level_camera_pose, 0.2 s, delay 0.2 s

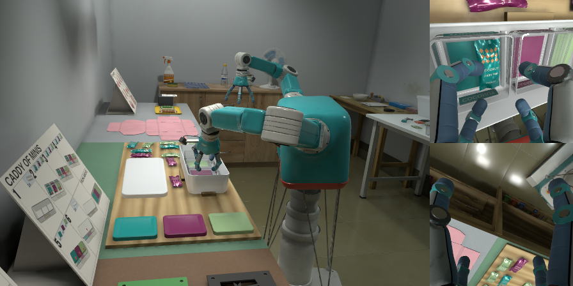R 151 330 1868, -1 100 0, -12 0 -99, 126, tips 0 -73 123, 72 0 123, 0 72 123, -72 0 123. L -10 441 1176, -7 91 41, -81 -29 50, 57, tips 0 35 123, 35 0 123, 0 -35 123, -35 0 123. Base. Camera 1323, 2 30 95, 100 -5 0
R538582717499600500488500401126t500500500i500500500m500500500r500500500 L498610544493591541419471550057t500500500i500500500m500500500r500500500 B500500500

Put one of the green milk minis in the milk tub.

R525580709499600500481500402107t500512500i488500500m500488500r512500500 L498599543493591541419471550057i501500500
